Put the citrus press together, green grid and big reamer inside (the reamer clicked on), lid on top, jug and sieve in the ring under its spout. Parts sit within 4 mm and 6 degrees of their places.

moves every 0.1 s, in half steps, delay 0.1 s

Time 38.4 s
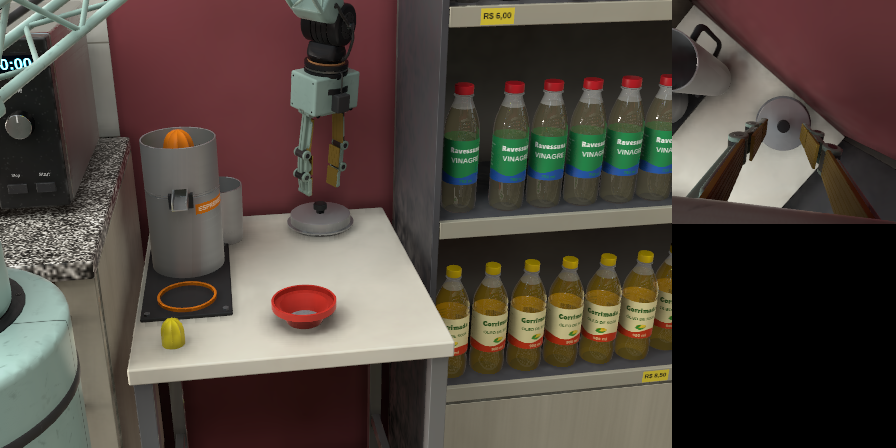C524 R491650655493599508575500566066e459498560

hold
R500516500
R502530500
R502542498
R500540500
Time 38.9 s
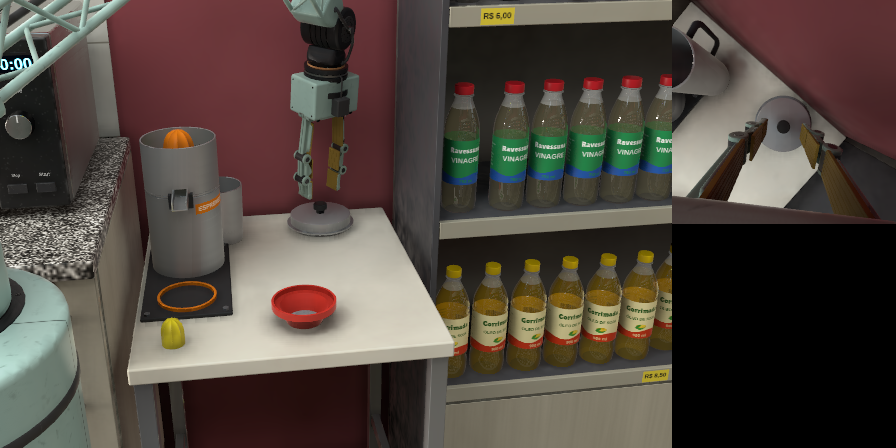C524 R491653655493599508575500566066e459499560

R500532500
R500526500
hold
hold
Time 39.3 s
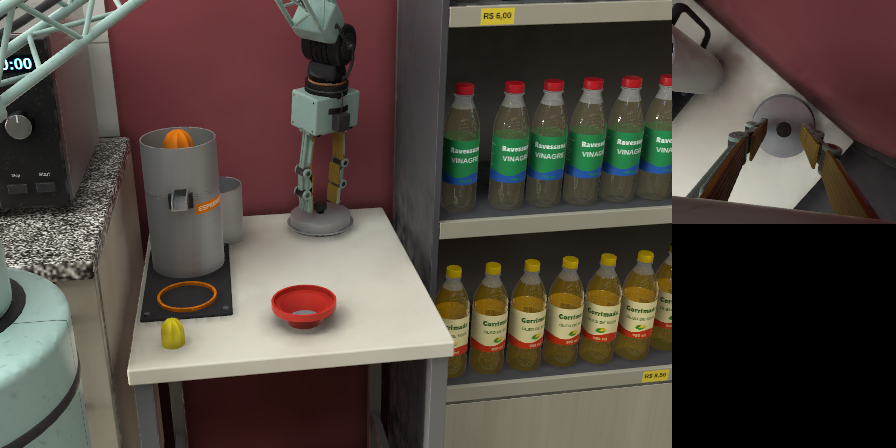C524 R491660655493599508575500566066e460504562

hold
R500500500
R500502500500500500460
R500500500500500500460
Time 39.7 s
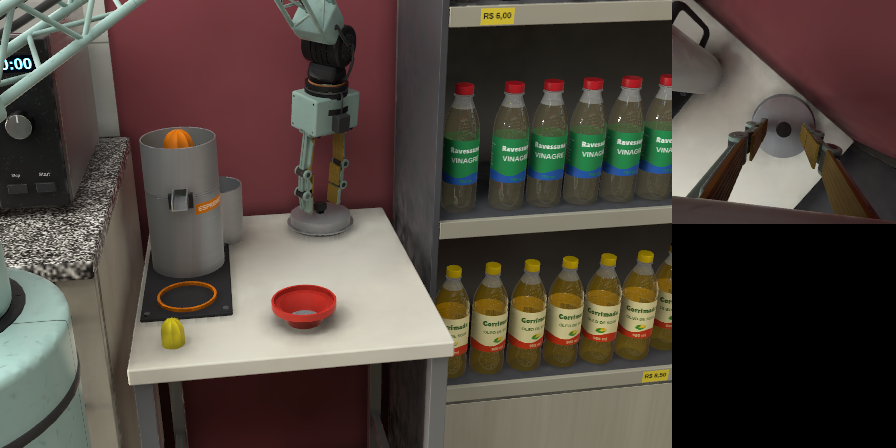C524 R491660655493599508575500566066e460504562

R500500500500500500460
R500500500500500500460
R500500500500500500460
R500500500500500500466
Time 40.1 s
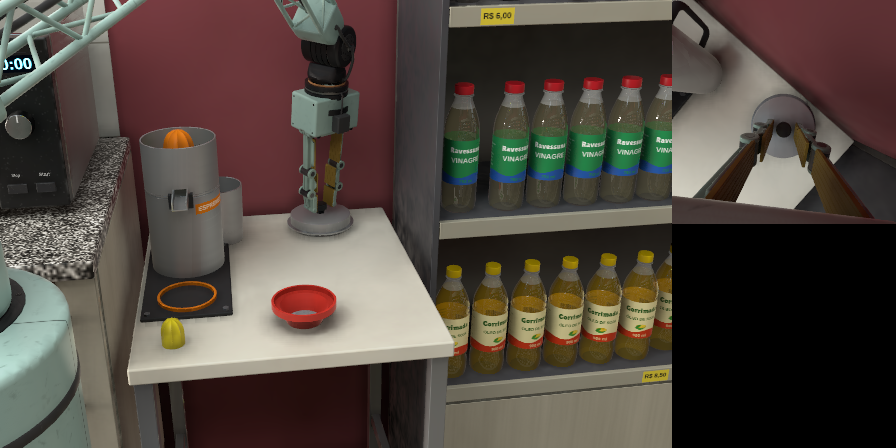C524 R491660655493599508575500566034e460504562

hold
hold
R500496500
R498480498
